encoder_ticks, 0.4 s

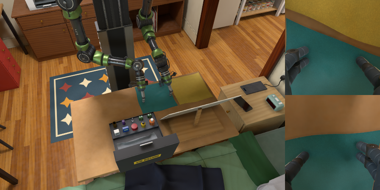R joints -63 -7 93 -38 -73 -106, 311 71 23, -2 0 -100, -100 7 2, 90, tips 0 -54 145, 12 53 147, -12 53 147. L joints 1 -32 112 -14 -42 -162, 318 251 23, -3 4 -100, 97 23 -2, 90, tips 0 54 145, 12 -53 147, -12 -53 147. Torso joints 744. Base. Camera 1245 -159 1198, -61 15 -77, 29 96 -4
1333,1972,3105,1616,1223,844,90,0,-54,145,12,53,147,-12,53,147,2064,1683,3318,1886,1575,207,90,0,54,145,12,-53,147,-12,-53,147,744,0,0,2048

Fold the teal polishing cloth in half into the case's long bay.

1333,1973,3097,1615,1228,848,92,0,-56,145,12,54,147,-12,54,147,2066,1684,3310,1886,1582,207,92,0,56,145,12,-54,147,-12,-54,147,744,0,0,2048
